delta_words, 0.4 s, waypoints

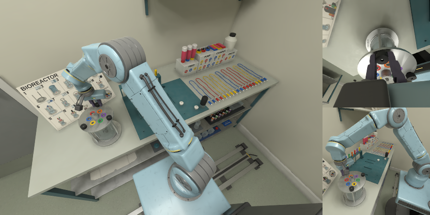R -358 522 444, 0 100 0, 99 0 14, 24. Base. Camera 711, 0 78 63, 100 0 0

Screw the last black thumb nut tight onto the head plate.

R right 3 away 9 cw 52 tipright 1 close 24 B500500500
